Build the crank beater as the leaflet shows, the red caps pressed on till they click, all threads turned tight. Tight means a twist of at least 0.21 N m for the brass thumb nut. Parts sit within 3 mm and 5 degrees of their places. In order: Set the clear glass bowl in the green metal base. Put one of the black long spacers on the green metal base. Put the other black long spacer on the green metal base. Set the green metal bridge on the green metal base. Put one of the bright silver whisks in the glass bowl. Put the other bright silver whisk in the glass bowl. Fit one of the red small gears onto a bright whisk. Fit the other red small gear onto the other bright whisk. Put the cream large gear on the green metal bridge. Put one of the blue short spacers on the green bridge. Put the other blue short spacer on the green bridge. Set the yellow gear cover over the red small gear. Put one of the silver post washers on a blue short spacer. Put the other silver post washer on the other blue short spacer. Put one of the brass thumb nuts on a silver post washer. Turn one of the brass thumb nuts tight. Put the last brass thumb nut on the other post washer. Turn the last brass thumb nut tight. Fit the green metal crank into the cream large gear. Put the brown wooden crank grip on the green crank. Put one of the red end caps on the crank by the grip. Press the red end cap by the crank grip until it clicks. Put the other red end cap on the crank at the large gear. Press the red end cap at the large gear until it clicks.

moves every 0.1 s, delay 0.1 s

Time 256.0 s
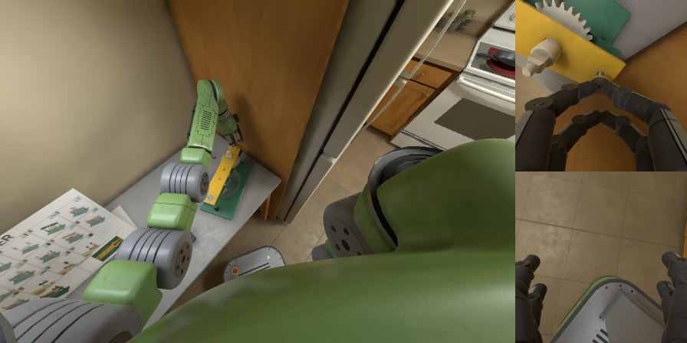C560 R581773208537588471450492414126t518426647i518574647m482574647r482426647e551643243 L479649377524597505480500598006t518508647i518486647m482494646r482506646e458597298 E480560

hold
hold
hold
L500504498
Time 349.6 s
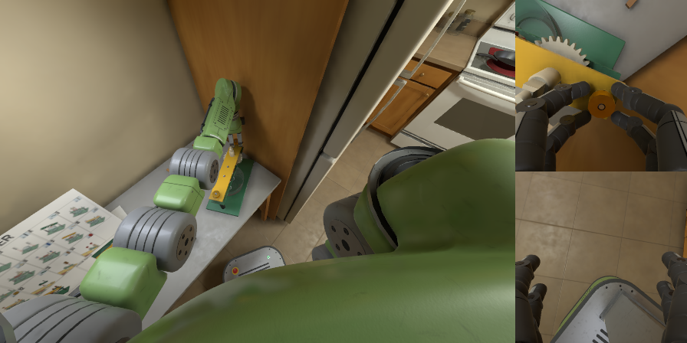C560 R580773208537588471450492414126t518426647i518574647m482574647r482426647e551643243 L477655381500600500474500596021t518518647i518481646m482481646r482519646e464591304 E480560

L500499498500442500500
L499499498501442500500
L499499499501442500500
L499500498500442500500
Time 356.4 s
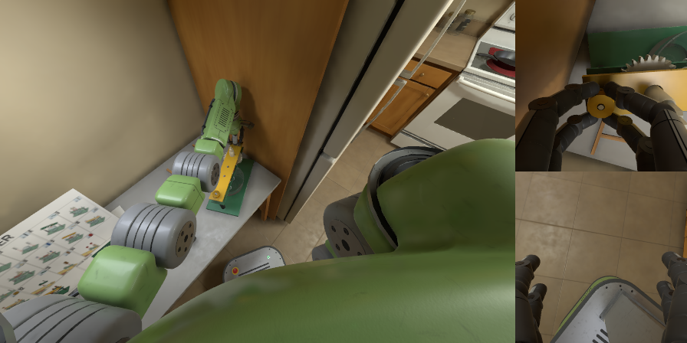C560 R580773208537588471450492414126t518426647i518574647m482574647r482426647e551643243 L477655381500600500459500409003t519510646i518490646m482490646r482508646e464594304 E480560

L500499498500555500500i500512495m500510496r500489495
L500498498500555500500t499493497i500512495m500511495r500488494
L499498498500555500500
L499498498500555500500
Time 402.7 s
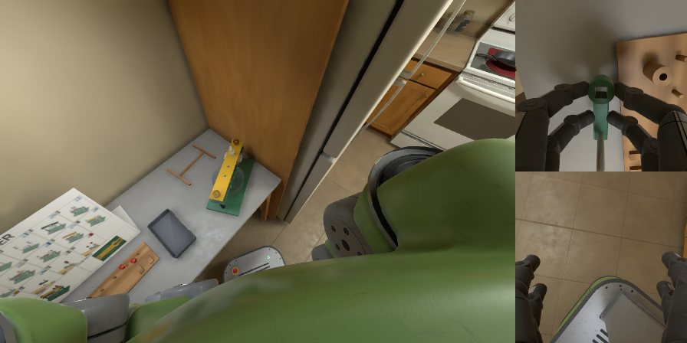C560 R581773208537588471450492414126t518426647i518574647m482574647r482426647e551643243 L373685216500600499429500571022t518519646i518481646m482486646r482514646e448630228 E480560

L505486555501495500500
L506486555501496500500
L507485555501496500500
L509485554501495500500
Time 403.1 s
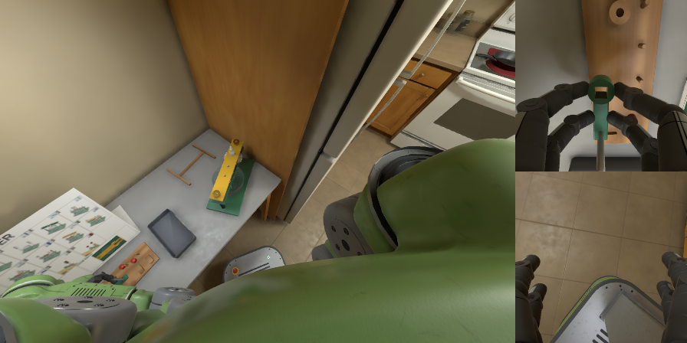C560 R581773208537588471450492414126t518426647i518574647m482574647r482426647e551643243 L375679238499600499425500566022t518519646i518481646m482486646r482514646e450630229 E480560

L511486554501495500500
L513486554501496499500
L514485553501496499500
L516485552501495500500
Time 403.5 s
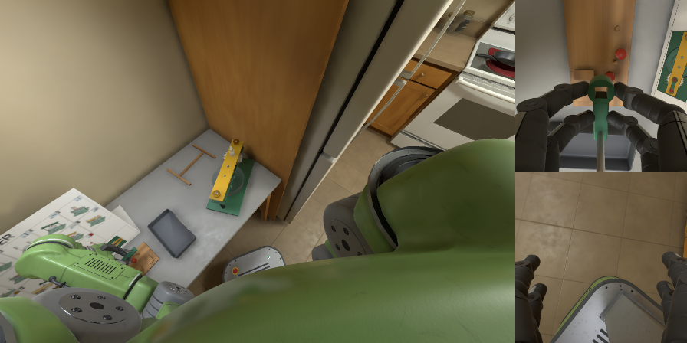C560 R581773208537588471450492414126t518426647i518574647m482574647r482426647e551643243 L379674260500600499421500561022t518519646i518481646m482486646r482514646e448629230 E480560

L517485552501495500500
L519485552501496500500
L520485551501496499500
L522486550501496499500e491489517
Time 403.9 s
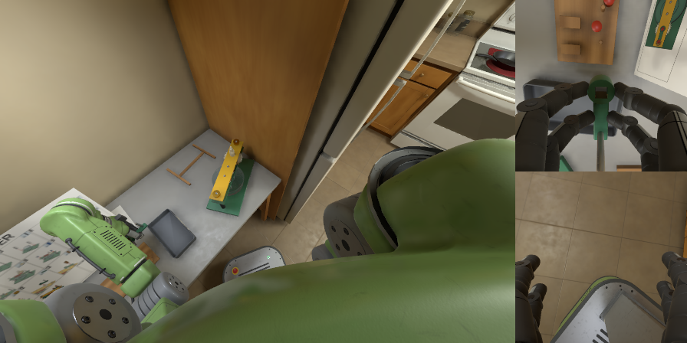C560 R581773208537588471450492414126t518426647i518574647m482574647r482426647e551643243 L387668281499600499417500556022t518519646i518481646m482486646r482514646e444628234 E480560

L523485550501495499500e493485518
L525485549501495500500e494484520
L526485548501496500500e495486522
L528485546501496500500e496486523
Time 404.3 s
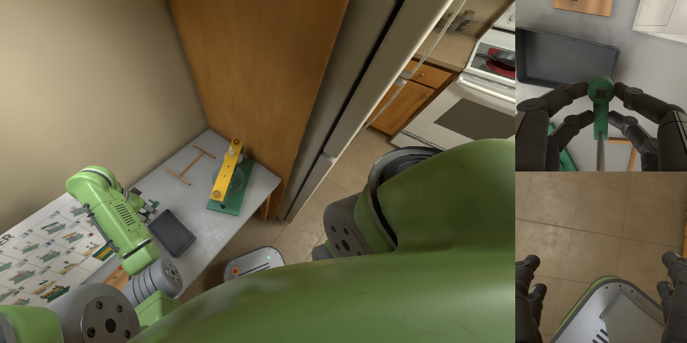C560 R581773208537588471450492414126t518426647i518574647m482574647r482426647e551643243 L396662301499600499413500550022t518519646i518481646m482486646r482514646e441622242 E480560

L529485546501496500500e497487526
L530485545501495500500e498486527
L531485544501495499500e500486528
L533485543501496499500e502485529
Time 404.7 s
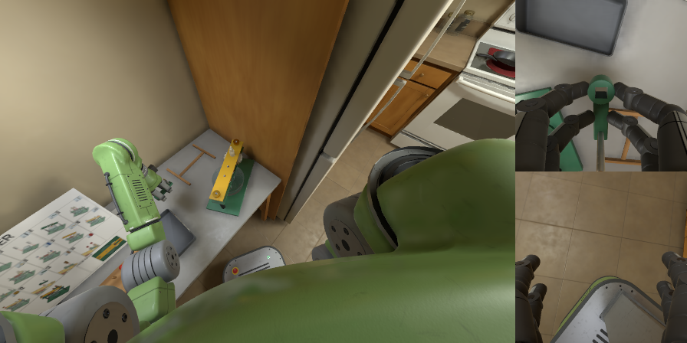C560 R581773208537588471450492414126t518426647i518574647m482574647r482426647e551643243 L408656320499600500410499545022t518519646i518481646m482486646r482514646e440617252 E480560

L534485542501496500500e504485530
L535485541501496500500
L536485539501496500500
L538485538501496499500
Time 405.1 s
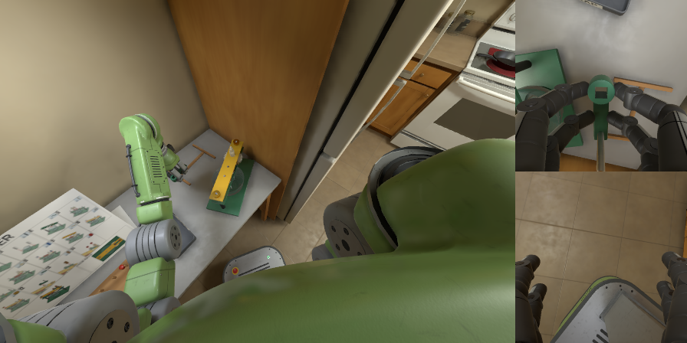C560 R581773208537588471450492414126t518426647i518574647m482574647r482426647e551643243 L422650337499600500408499539022t518519646i518481646m482486646r482514646e441610264 E480560

L539485537501495499500
L540485535501495500500
L541485534501496500500
L542485532501496500500
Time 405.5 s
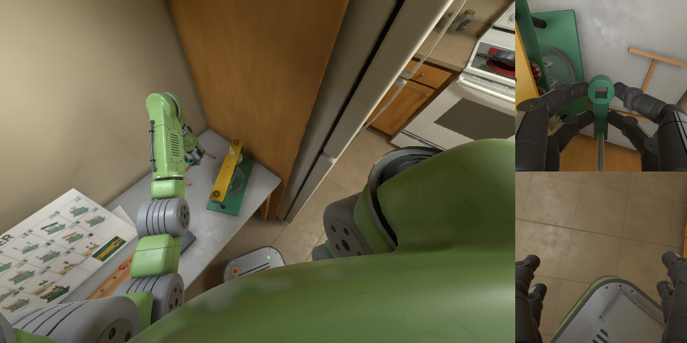C560 R581773208537588471450492414126t518426647i518574647m482574647r482426647e551643243 L439645352499600500406499533022t518519646i518481646m482486646r482514646e446605277 E480560

L543485531501496500500
L544485529501495500500
L545485528501495499500
L545487526501496499500
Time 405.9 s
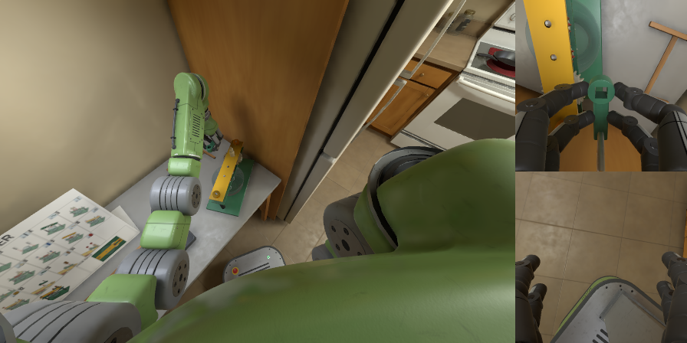C560 R580773208537588471450492414126t518426647i518574647m482574647r482426647e551643243 L457639365499600500404499527022t518519646i518481646m482486646r482514646e453599290 E480560

L544490524501496500500
L536499518501497500500
L525507512501498499500
L511507505501499499500
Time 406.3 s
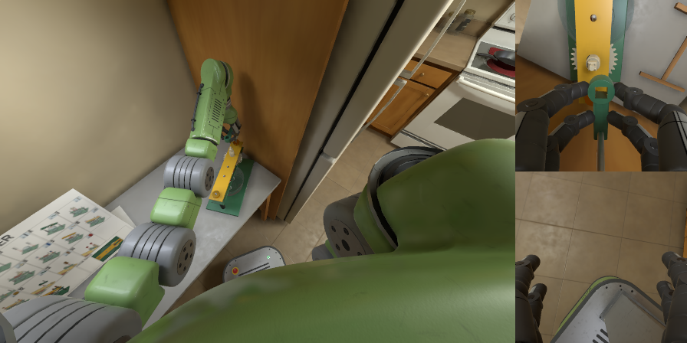C560 R580773208537588470450492414126t518426647i518574647m482574647r482426647e551643242 L473637374499600499402499522022t518519646i518481646m482486646r482514646e462592299 E480560

L502502501
hold
hold
hold
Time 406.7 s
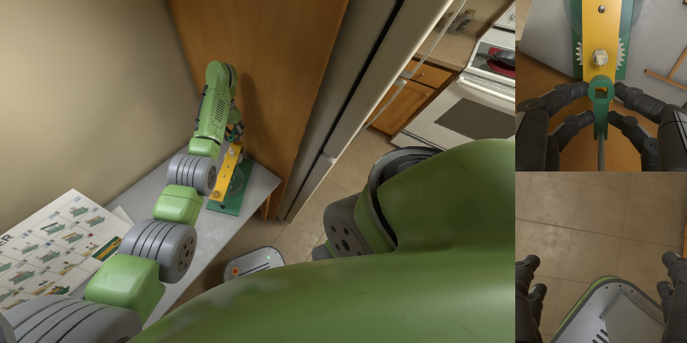C560 R580773208537588471450492414126t518426647i518574647m482574647r482426647e551643243 L475638375499600500402499522022t518519646i518481646m482486646r482514646e463592301 E480560

hold
L499500498
hold
hold
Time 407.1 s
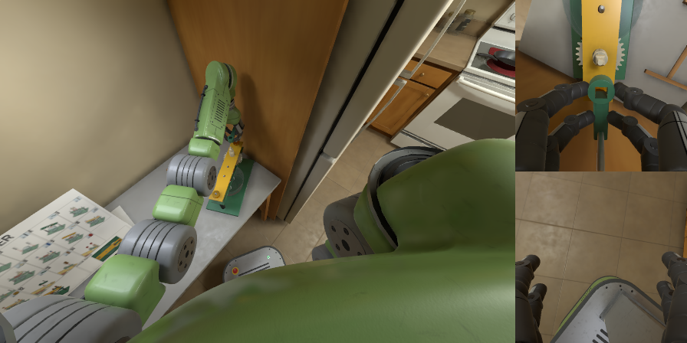C560 R580773208537588471450492414126t518426647i518574647m482574647r482426647e551643242 L475639375499600500402499522022t518519646i518481646m482486646r482514646e463592300 E480560

hold
L498501492m500523489r500477489
L498504487
L497506484501500500500
L498505485
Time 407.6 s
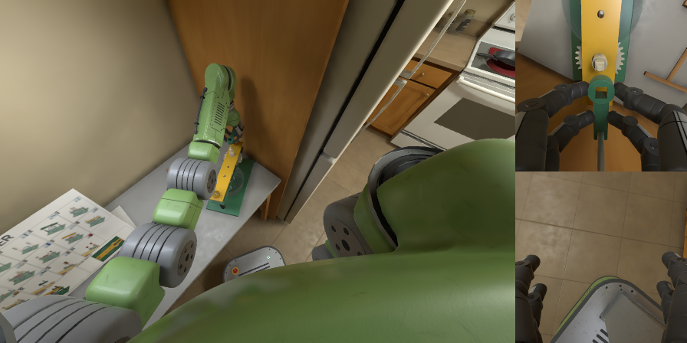C560 R580773208537588470450492414126t518426647i518574647m482574647r482426647e551643242 L474639373500600500402500522022t518519646i518481646m482486646r482514646e463595298 E480560

L498503489
hold
L499502499
L500504499
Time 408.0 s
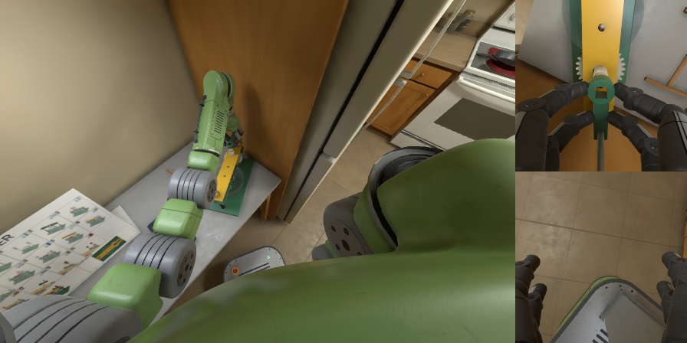C560 R580773208537588471450492414126t518426647i518574647m482574647r482426647e551643243 L474641369500600501402499522022t518519646i518481646m482486646r482514646e462599295 E480560

L500506499
L500505499
L499503498
hold
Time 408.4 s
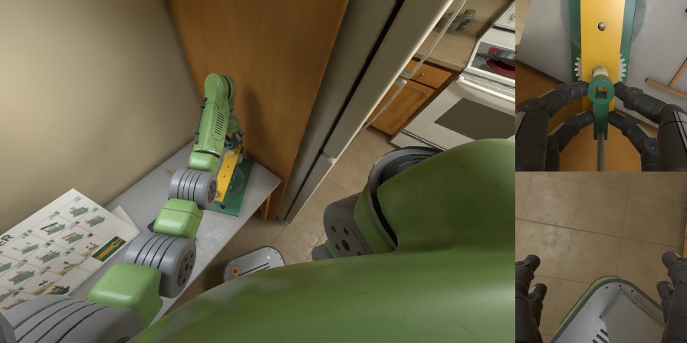C560 R580773208537588470450492414126t518426647i518574647m482574647r482426647e551643243 L474643369499600501402499522022t518519646i518481646m482486646r482514646e462600295 E480560

hold
hold
L500504499
L500510499
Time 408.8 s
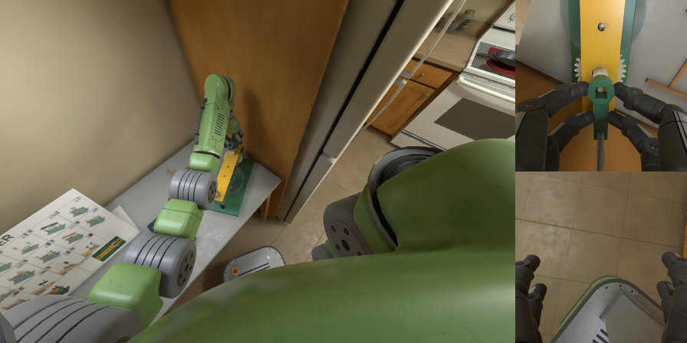C560 R580773208537588471450492414126t518426647i518574647m482574647r482426647e551643243 L474644369499600501402499522022t518519646i518481646m482486646r482514646e462600295 E480560

L500513499
L499511499
L499506498
hold
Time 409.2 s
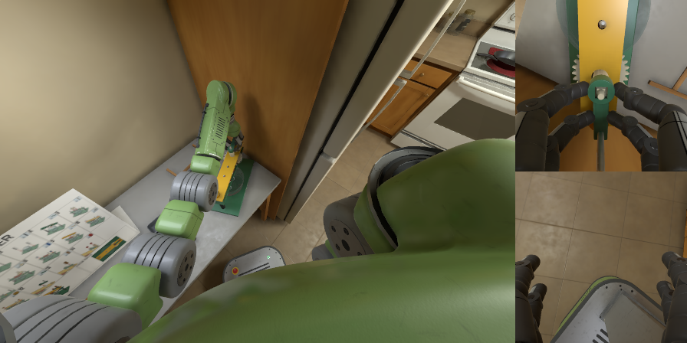C560 R580773208537588471450492414126t518426647i518574647m482574647r482426647e551643243 L474649369499600501402499521022t518519646i518481646m482486646r482514646e462602294 E480560

hold
hold
Lt500487495i500519493m500518493r500483493
Lt500495498i500507498m500506498r500494498
Lt500501500i500499500m500499500r500501500
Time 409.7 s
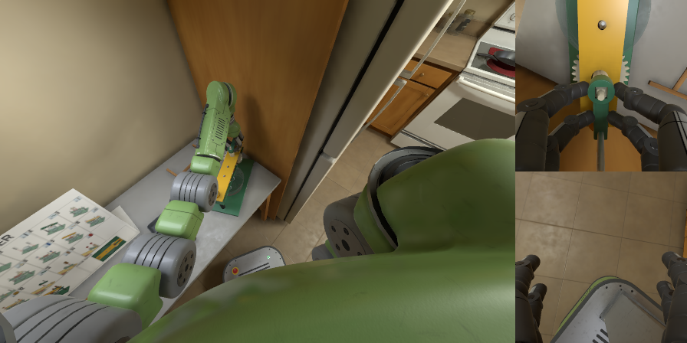C560 R580773208537588471450492414126t518426647i518574647m482574647r482426647e551643243 L474649369499600501402499522022t518519646i518480646m482486647r482514646e462603294 E480560

Lt500501500i500499500r500501500
Lt500502500i500499500m500499500r500501500
Lt500502500i500498500m500498500r500502500
Lt500506500i500495500m500493500r500507500
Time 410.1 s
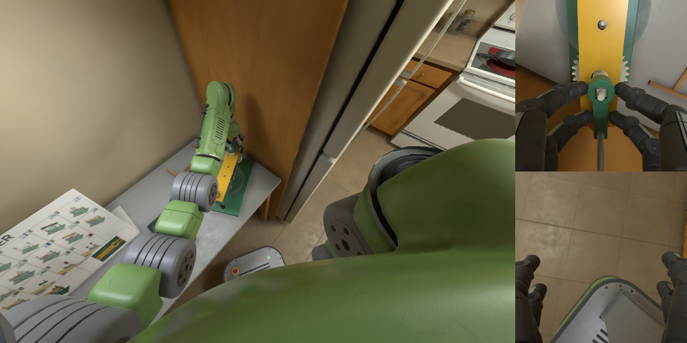C560 R580773208537588471450492414126t518426647i518574647m482574647r482426647e551643243 L474649369499600501402499522027t518521646i518478647m482484647r482517647e462603294 E480560

Li500494500m500490500r500510500
Lt500503500i500497500r500508500
hold
L499497499t500498500i500502500m500500499r500499500
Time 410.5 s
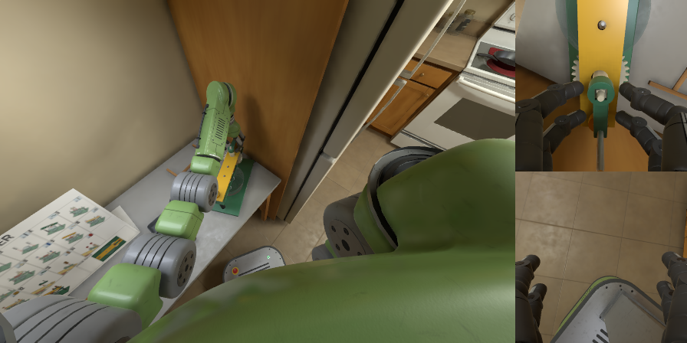C560 R580773208537588471450492414126t518426647i518574647m482574647r482426647e551643243 L474649369499600501402499522037t518527646i518473647m482474647r482526647e462603294 E480560

L497485498500501500500t500496499i500506498m500507498r500493498
L493472496500502500500t500498500i500502500m500501500r500499500
L484465491500504500500r500501500
L474469485500506500500m500498501e487483490
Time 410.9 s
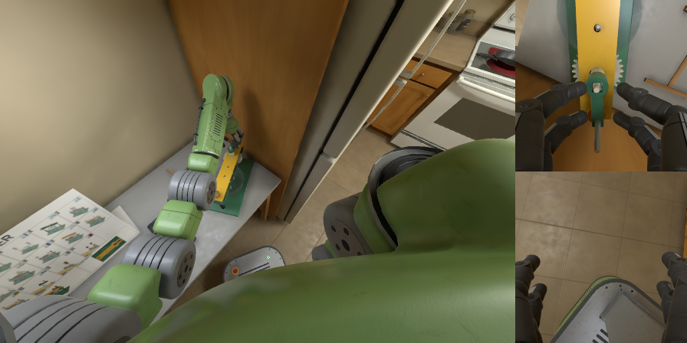C560 R580773208537588470450492414126t518426647i518574647m482574647r482426647e551643243 L472642368500600501403499523031t518524646i518476646m482477646r482523646e462600294 E480560

L462479480500509500500e482486482
L453492475499511500500e478490476
L450503472499512500500e478498472
L450510470499512500500e479504471
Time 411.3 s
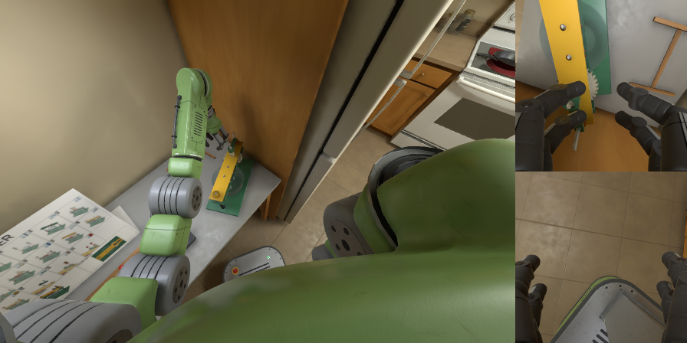C560 R580773208537588471450492414126t518426647i518574647m482574647r482426647e551643243 L457635361500600501407500536032t518524646i518476647m482476647r482525646e455595288 E480560

L452514468499512501500
L454515468499512501500
L455515467500512501500
L456515465500512500500
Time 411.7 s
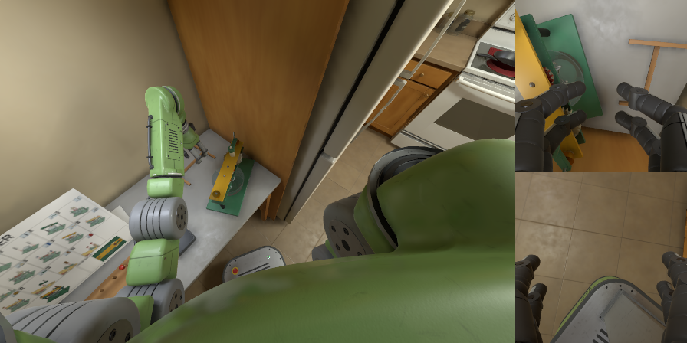C560 R581773208537588471450492414126t518426647i518574647m482574647r482426647e551643243 L437640348500600501414499551032t518524646i518476647m482476647r482525646e447599276 E480560

L457515463499512500500
L458514463499512501500
L460515462499512501500
L461515461499512501500e493512473
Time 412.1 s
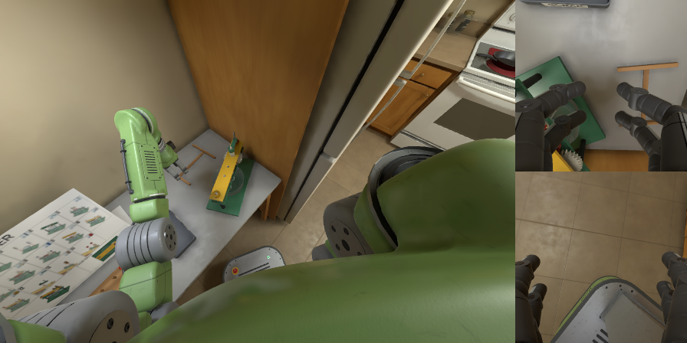C560 R581773208537588471450492414126t518426647i518574647m482574647r482426647e551643243 L420646334500600501424499565032t518524646i518476647m482476647r482525646e442603263 E480560

L462515460499512500500e495514474
L463515459500512500500e496514475
L464515458500512501500e498514476
L465515457499512501500e499513477
